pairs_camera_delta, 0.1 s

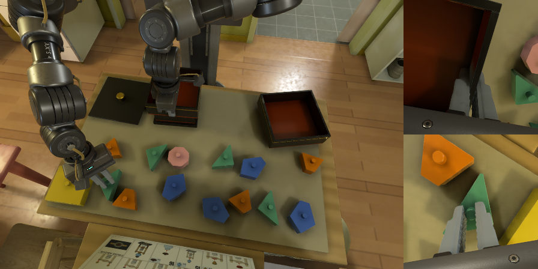R -277 137 648, 14 64 76, -82 50 -27, 12. L -93 -74 702, -2 46 89, -9 88 -46, 5. Base. Camera 696, 1 -46 -89

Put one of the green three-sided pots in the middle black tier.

R: position x=+0 y=+0 z=+0 grip=-3 | L: position x=+1 y=+0 z=+1 grip=+15 | base forward=+0 left=+0 turn_left=+0.0
